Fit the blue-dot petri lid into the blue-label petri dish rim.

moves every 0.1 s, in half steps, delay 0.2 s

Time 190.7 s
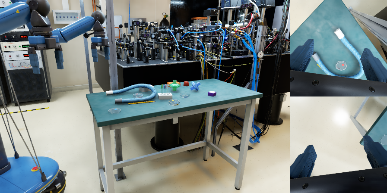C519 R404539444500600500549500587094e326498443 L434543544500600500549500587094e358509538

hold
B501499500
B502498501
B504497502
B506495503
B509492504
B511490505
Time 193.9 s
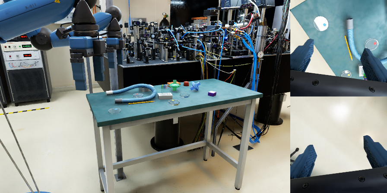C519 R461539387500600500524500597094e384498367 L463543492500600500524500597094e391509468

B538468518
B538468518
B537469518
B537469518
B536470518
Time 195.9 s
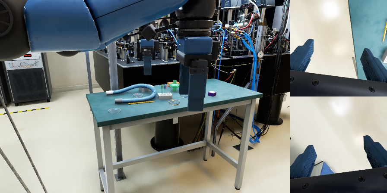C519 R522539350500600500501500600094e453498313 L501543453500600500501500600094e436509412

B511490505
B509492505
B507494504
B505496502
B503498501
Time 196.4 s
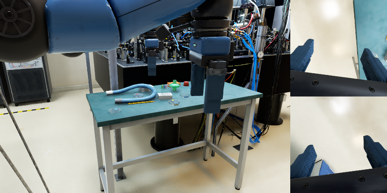C519 R528539348500600500498500600094e461498308 L504543450500600500499500600094e441509407

hold
B501499501
B503499503
B506499505
B508499506
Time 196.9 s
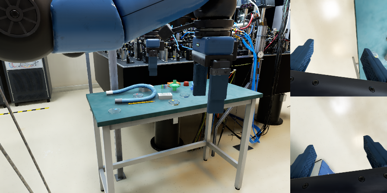C519 R530538348500600500498500600094e463498307 L505543450500600500498500600094e442509406

B510498508
B512498510
B515498512
B516497513
B518497515
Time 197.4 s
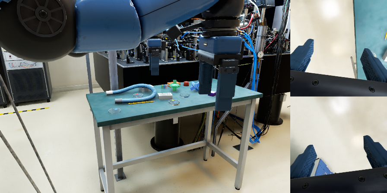C519 R535539351500600500495500600094e468498308 L507543452500600500495500600094e445509407

B520497516
B522497518
B523496519
B525496520
B527496522
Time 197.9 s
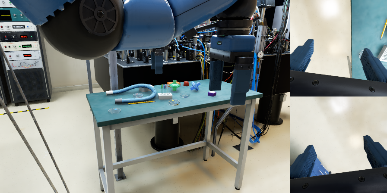C519 R544538358500600500489500599094e480498311 L510543458500600500489500599094e451509409

B528496523
B529495524
B531495525
B533495526
B534495527
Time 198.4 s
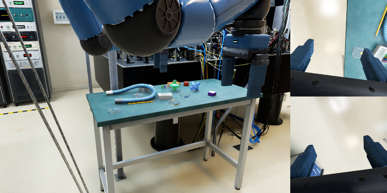C519 R557538369500600500480500598094e497498317 L514543466500600500480500598094e460509411

B534495528
B535495529
B536494529
B536494530
B537495530
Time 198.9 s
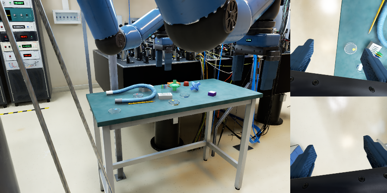C519 R572538385500600500469500595094e517498326 L519543476500600500469500595094e470509416

B538495531
B538494531
B538494531
B538494531
B538494531
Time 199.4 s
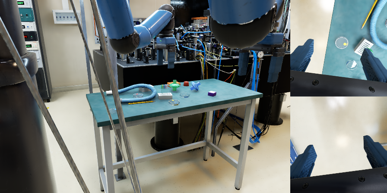C519 R585539403500600500458500591094e538498338 L522543487500600500458500591094e481509422

B538494531
B538495531
B538495530
B537495530
B536494530
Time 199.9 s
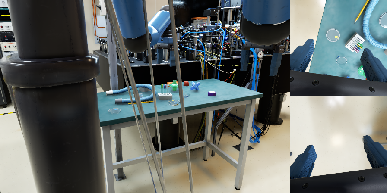C519 R597538423500600500448500585094e558498353 L524543499500600500448500585094e491509429

B535494529
B535495528
B534495527
B532495526
B531495525
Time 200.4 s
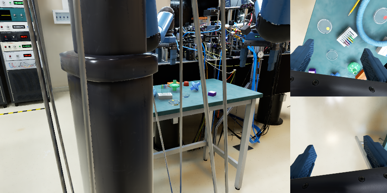C519 R605538443500600500438500579094e575498369 L524543510500600500439500579094e500509437

B530496525
B529496524
B527496522
B525496520
B524496519
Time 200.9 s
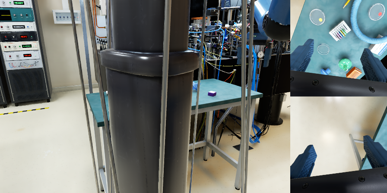C519 R611539461500600500431500573094e587498385 L524543520500600500431500573094e506509445

B523496518
B520496517
B518497515
B517497513
B515498512
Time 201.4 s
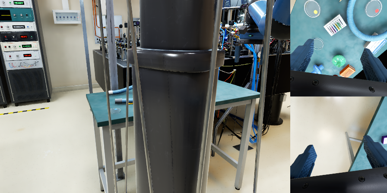C519 R614539474500600500426500568094e596498397 L523543527500600500426500568094e511509451

B512498511
B510498509
B509498507
B507499505
B504500503
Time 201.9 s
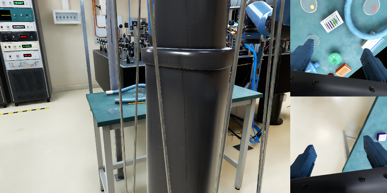C519 R615539482500600500424500564094e601498405 L522543531500600500424500564094e513509455

hold
hold
hold
hold
hold
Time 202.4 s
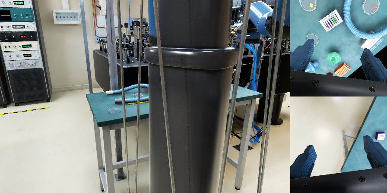C519 R615539484500600500423500564094e602498407 L522543532500600500423500564094e514509456

hold
L486504486500500500482
L466510468
L449516452
L436518442
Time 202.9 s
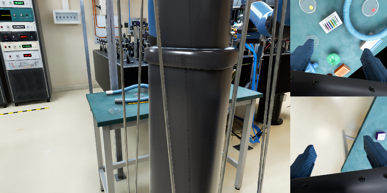C519 R615539484500600500423500564094e602498407 L520544530500600500423500564094e513509455

L430522434
L428526430
L425528430
L425528430
L426530429
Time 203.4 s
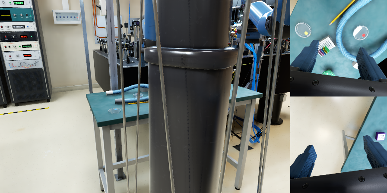C519 R615538483500600500423500564094e602498407 L501550512501600500423500564076e509514438

L425534430
L425538430
L426540432
L428546436
L432552438
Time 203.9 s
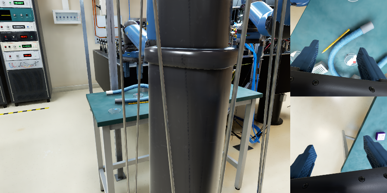C519 R615538483500600500423500564094e602498407 L481559493501600500423500564076e511515422

L436562442
L443570447
L457574461
L473568476
L486552489
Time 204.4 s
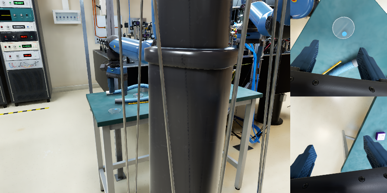C519 R615538483500600500423500564094e602498407 L464576477501600500423501564076e516514417

L495536496
L498518499
hold
hold
hold
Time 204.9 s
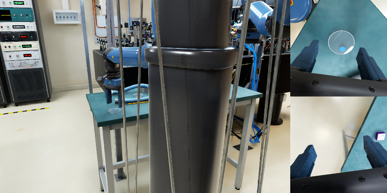C519 R615539483500600500423500564094e602498407 L461587475500600500423500564076e515515418

L495516503
L492530507
L493534505
L496530502
L500520500
L501512498
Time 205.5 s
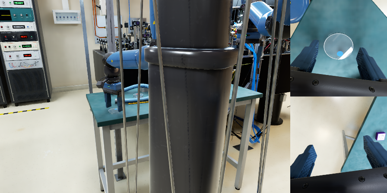C519 R615539484500600500423500564094e602498407 L460593476500600500423500564076e514515420

hold
hold
hold
L500500500500500500495
hold
hold
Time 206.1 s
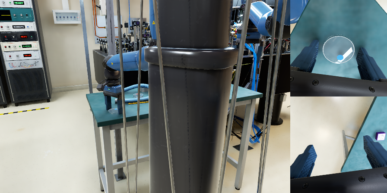C519 R615539483500600500423500564094e602498407 L460595475500600500423500564076e513515420

L500500500500500500495
L500500500500500500495
L500500500500500500495
L500498500500500500495
L500498500500500500495
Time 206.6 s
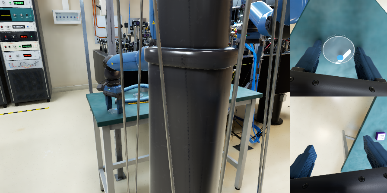C519 R615539483500600500423500564094e602498407 L460596475500600500423500564063e513515420

L500500500500500500495
hold
hold
L500500500500500500495
L500492500
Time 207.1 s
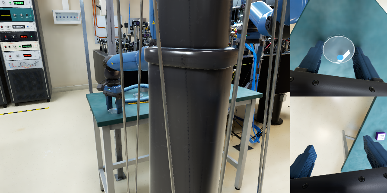C519 R615538483500600500423500564094e602498407 L460595475500600500423500564059e513515420

L500478500
L504462501
L512444504
L523430513
L537422521
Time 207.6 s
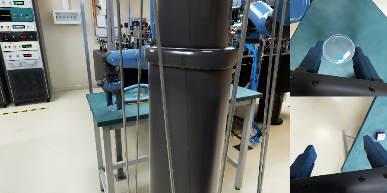C519 R615539484500600500423500564094e602498407 L461589476500600500423500564059e514515419

L550426530
L563436537
L572446541
L576456545
L581466549
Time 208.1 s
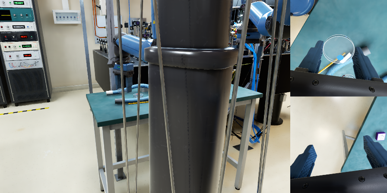C519 R615539483500600500423500564094e602498407 L474570483499600500423499564059e515514415

L584474549
L586480550
L587484551
L587490551
L587494551
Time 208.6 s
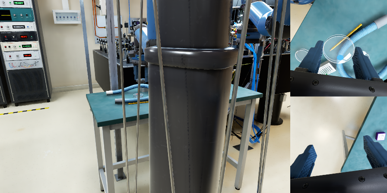C519 R615538483500600500423500564094e602498407 L496562497499600500423499564059e511515418

L587498551
L589504552
L589508552
L587512551
L586518550
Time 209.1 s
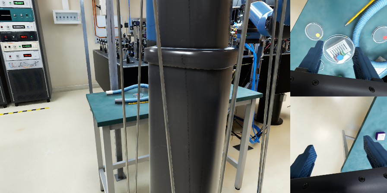C519 R615538483500600500423500564094e602498407 L520561511499600500423500564059e511515431

L586524550
L582532547
L578542546
L572554541
L561564536
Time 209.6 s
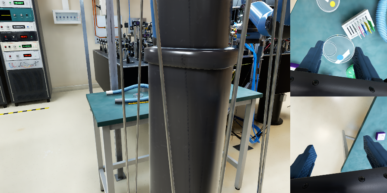C519 R615539483500600500423500564094e602498407 L543568524499600499423500564059e518511447

L545566528
L526562515
L512550507
L506532502
L502516501
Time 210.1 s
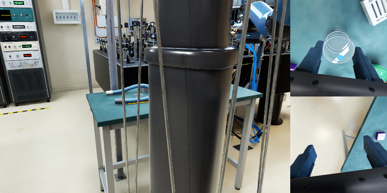C519 R615539484500600500423500564094e602498407 L555585531500600499423500564059e526506460

L500506500
hold
hold
L500506497
L500512497
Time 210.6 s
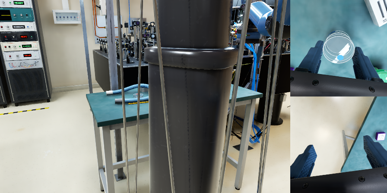C519 R615539483500600500423500564094e602498407 L556589532500600500423500564059e526505462

L500512500
L500508500
L500506500
L500506500
L500506500
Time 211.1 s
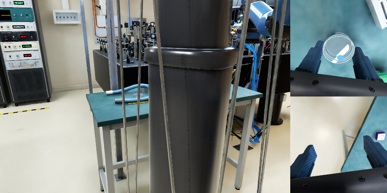C519 R615539484500600500423500564094e602498407 L556591531500600500423500564059e527504463

L500506500
L500508500
L500508500
hold
hold
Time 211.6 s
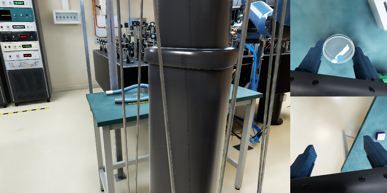C519 R615539483500600500423500564094e602498407 L556594531500600500423500564059e527504464

hold
hold
L501502498500500500517
hold
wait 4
L498496499
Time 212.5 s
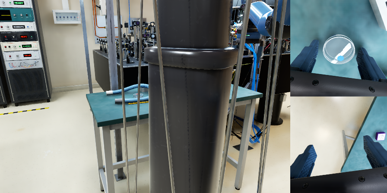C519 R615539484500600500423500564094e602498407 L556594531500600500423500564076e528503464

L498486499
L500472500500500500518
L499446502
L500428500
L500436500
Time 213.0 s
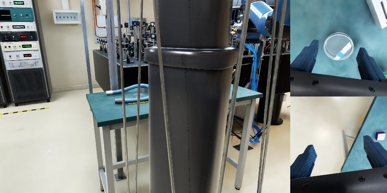C519 R615539484500600500423500564094e602498407 L556589532500600500423500564076e527504462

L500452500
L498474499
hold
hold
hold
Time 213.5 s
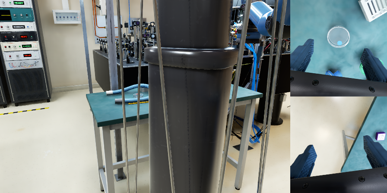C519 R615538483500600500423500564094e602498407 L556577531500600500423500564094e525506458

hold
hold
hold
hold
hold
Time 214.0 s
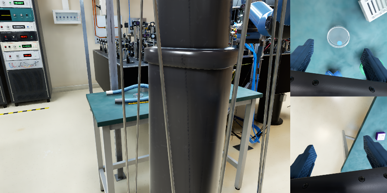C519 R615538483500600500423500564094e602498407 L556577531500600500423500564094e525506459

hold
hold
hold
hold
hold
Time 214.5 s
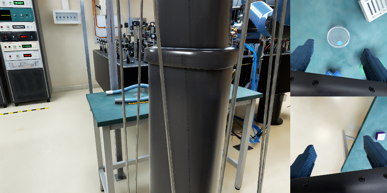C519 R615539483500600500423500564094e602498407 L556577532500600500423500564094e525506459

done
